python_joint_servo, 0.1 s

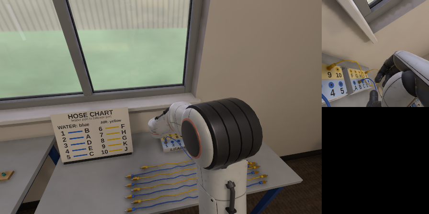R joints -8 15 120 -103 70 86, 612 -151 180, 1 -55 -84, 67 -62 41, 10, tips 24 44 155, 25 90 157, 8 62 105, -14 57 93, -30 55 85. Torso joints 469. Base. Camera 29 141 774, 82 -15 -56, -18 -98 0
arm.servo_j([-0.135, 0.259, 2.088, -1.802, 1.226, 1.496])
arm.gripper.move(0.010)
arm.move_thumb(0.024, 0.044, 0.155)
arm.move_index(0.025, 0.090, 0.157)
arm.move_middle(0.008, 0.062, 0.105)
arm.move_ring(-0.014, 0.057, 0.093)
arm.move_little(-0.030, 0.055, 0.085)
torso.move(0.469)
base.move(0.000, 0.000, 0.000)

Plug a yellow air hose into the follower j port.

arm.servo_j([-0.093, 0.275, 2.059, -1.767, 1.266, 1.558])
